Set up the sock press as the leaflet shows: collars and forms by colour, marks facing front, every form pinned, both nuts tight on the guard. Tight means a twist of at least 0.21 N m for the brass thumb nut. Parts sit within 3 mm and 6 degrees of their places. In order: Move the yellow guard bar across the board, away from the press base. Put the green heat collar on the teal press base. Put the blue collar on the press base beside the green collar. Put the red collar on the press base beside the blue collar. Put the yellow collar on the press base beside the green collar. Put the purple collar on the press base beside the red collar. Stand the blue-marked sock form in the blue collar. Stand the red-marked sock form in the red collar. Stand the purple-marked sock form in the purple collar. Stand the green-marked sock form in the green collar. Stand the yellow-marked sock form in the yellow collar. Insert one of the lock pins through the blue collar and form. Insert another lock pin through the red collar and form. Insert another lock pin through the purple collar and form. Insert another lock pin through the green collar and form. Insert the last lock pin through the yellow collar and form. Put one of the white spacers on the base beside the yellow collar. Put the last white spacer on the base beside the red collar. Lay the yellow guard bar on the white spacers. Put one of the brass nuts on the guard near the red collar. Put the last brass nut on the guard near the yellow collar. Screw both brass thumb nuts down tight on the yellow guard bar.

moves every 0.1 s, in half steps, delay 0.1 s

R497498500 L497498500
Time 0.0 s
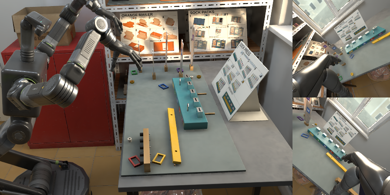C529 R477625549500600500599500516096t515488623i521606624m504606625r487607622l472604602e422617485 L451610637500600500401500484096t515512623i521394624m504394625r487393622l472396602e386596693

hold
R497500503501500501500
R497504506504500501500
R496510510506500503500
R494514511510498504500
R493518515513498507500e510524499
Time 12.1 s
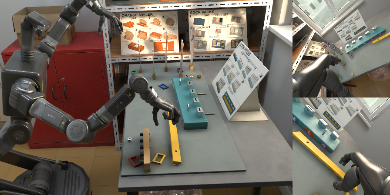C529 R520677517499600491600502507058t515510624i524583626m507584625r490540566l478539559e433668497 L452610637500600500401500484096t515512623i521394624m504394625r487393622l472396602e386596693

R539534529510512521500
R520548514506508509500
R504542501
R500522497
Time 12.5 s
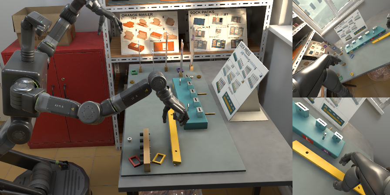C529 R528683524482598499598518500058t515510624i524583626m507584625r490540566l478539559e441659511 L451610638500600500401500484096t515512623i521394624m504394625r487393622l472396602e386596693

hold
R497498500500500500500
hold
hold
R499510499t500505500i500496500m500495500
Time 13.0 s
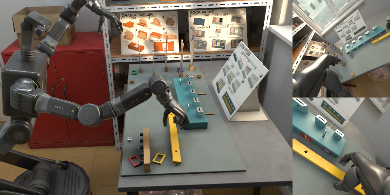C529 R528686524482598499598518499058t515510624i524583626m507584625r490540566l478539559e440661511 L451610638500600500401500485096t515512623i521394624m504394625r487393622l472396602e386596693

R499522496t500510500i500490500m500490500
R499530493t500512500i500488500m500488500
R497528494t500511500i500488500m500488500
R497522497t500510500i500494500
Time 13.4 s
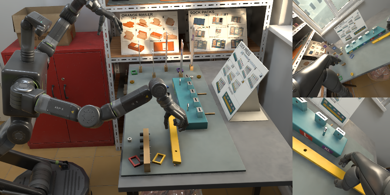C529 R528689523482598499598518499041t515518624i524575626m507575625r490540566l478539559e440662510 L451610638500600500401500485096t515512623i521394624m504394625r487393622l472396602e386596693

R497518500t500505500i500494500m500495500
R497510500t500503500i500499500m499500500
Rt501508497i499494498m499495498r500500499
Rt502520494i499490497m499490496r500500497l501501498
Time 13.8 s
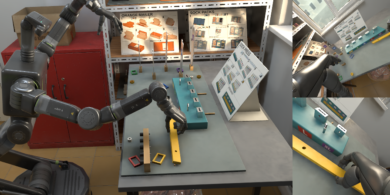C529 R528693523483598499598517499029t515524625i524568626m507569626r490540566l478539559e439665510 L451610638500600500401500485096t515512623i521394624m504394625r487393622l472396602e386596693

Rt503528490i498485496m500486495
Ri498486496r500500497l501501497
Rr500500497
Rm499487495l500500498
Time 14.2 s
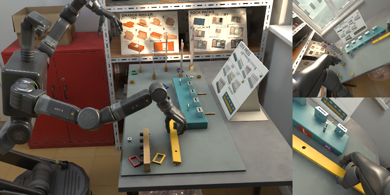C529 R528693523482598499598518499026t515526624i524567625m507567625r490540563l479540557e439665510 L451610638500600500401500485096t515512623i521394624m504394625r487393622l472396602e386596693

Rr500500497l500500498
hold
Rr500500497l500501498
hold
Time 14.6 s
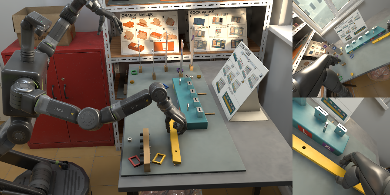C529 R528693523482598499598518499026t515526624i523567625m506567625r491540560l479540554e439665510 L451610638500600500401500485096t515512623i521394624m504394625r487393622l472396602e386596693

Rr500501498l500501498 Le508508500
Le523520500
Le537532501
Rt502527491r499501499l500501499 Le544540499
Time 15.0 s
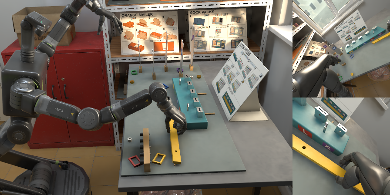C529 R528693523482598499598518499026t515526624i523567625m506567625r491541557l478541552e439665510 L451610637500600500401500485096t515512623i521394624m504394625r487393622l472396602e388597693

Le543538495
Le538536493
Rr500501499
hold
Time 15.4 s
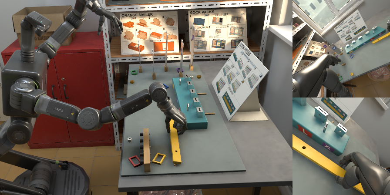C529 R528693523482598499598518499026t515526624i523567625m506567625r490542557l478542551e439665510 L451610638500600500401500485096t515512623i521394624m504394625r487393622l472396602e395604692

hold
R496474499 L497512528493506490500e473518541
R492450497 L498526558483512477500e445546581
R472424497 L497542595475518466500
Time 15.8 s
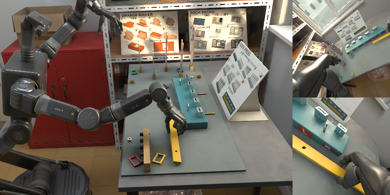C529 R528693522482598499598518499026t515526624i523567625m506567625r490542556l478542551e439664510 L452610638501600499401501486096t515512623i521394624m504394625r487393622l472396602e395606694

R446416496 L494548609471520459500
R429420491 L496546602474518461500
R424428488 L498534575479514470500
R435442488 L499518540489508483500
